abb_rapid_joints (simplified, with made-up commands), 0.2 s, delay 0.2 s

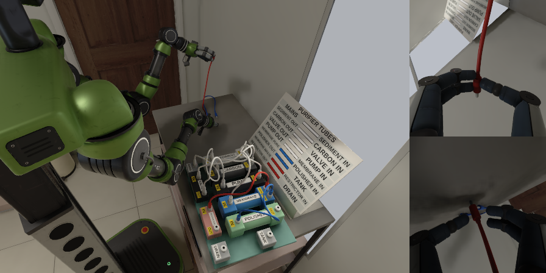R joints -33 26 68 -34 -56 -54, 698 154 882, 55 59 -59, -53 79 30, 27, tips 0 -22 129, 12 21 131, -12 21 131. L joints 8 39 104 26 -95 -81, 725 136 1253, 47 -85 -22, 55 48 -69, 5, tips 0 11 127, 12 -11 130, -12 -12 130. Torso joints 628. Base. Camera -4 -612 1757, 48 53 -70, 75 -66 1
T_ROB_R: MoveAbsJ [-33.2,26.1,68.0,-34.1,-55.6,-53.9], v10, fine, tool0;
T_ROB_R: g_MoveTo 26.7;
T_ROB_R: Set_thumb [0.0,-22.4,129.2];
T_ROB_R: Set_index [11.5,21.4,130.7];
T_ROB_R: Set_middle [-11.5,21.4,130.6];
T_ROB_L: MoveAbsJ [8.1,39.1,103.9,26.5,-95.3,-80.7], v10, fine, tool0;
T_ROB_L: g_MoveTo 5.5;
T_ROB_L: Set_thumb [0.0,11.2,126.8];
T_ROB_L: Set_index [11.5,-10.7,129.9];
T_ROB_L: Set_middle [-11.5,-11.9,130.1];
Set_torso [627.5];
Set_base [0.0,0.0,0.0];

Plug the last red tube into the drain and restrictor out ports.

T_ROB_R: MoveAbsJ [-33.1,26.7,66.9,-34.3,-55.1,-53.6], v30, fine, tool0;
T_ROB_R: g_MoveTo 26.3;
T_ROB_R: Set_thumb [0.0,-22.2,129.1];
T_ROB_R: Set_index [11.5,21.2,130.5];
T_ROB_R: Set_middle [-11.5,21.2,130.5];
T_ROB_L: g_MoveTo 0.0;
T_ROB_L: Set_thumb [0.0,-4.6,115.9];
T_ROB_L: Set_index [11.5,3.0,122.0];
T_ROB_L: Set_middle [-11.5,3.1,121.8];
Set_base [0.0,0.1,0.0];
